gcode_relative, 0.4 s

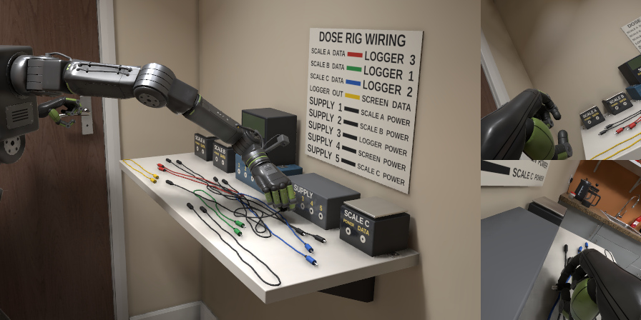R 113 -866 23, -1 -30 -95, -75 -63 21, 0, tips 8 38 105, 19 54 109, 7 45 63, -10 43 56, -22 42 51. L 408 -64 168, 40 -71 -59, -42 43 -80, 9, tips 18 -30 106, 17 -65 108, 6 -43 74, -10 -40 66, -22 -39 60. Base. Camera -1180 -1129 504, 93 28 -25, 29 -96 1

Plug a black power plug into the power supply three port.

T1 G91 G1 X-13.0 Y12.5 Z0.5
T2 G91 G1 X-0.9 Y0.2 Z0.4 A0.0 B0.0 C0.0 S9.1
M100 (base) 0.0 0.3 0.0
